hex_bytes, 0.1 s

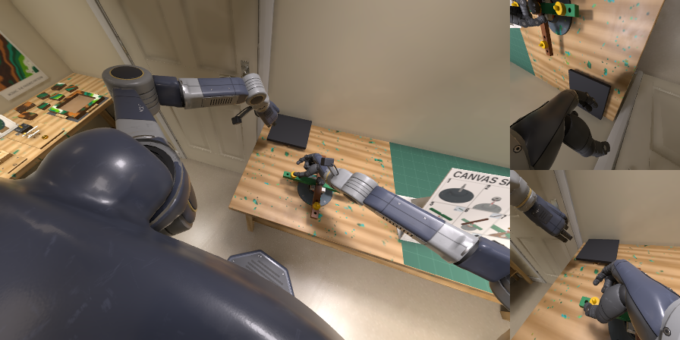R 165 545 357, -65 72 22, 32 0 95, 23, tips 15 20 124, 15 74 125, 6 43 74, -10 40 66, -21 39 60. L 28 495 600, -17 55 82, -70 -65 29, 70, tips 15 -4 124, 24 -89 125, 6 -90 125, -10 -40 66, -22 -40 60. Base. Head 34 57. Camera 677, 0 84 54, 100 0 0

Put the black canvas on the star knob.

800800800800800800C078008008008008008008008008008008008008008008008117A581C80879F8BD450800800800800800800800800800800800800800800800800800800800800
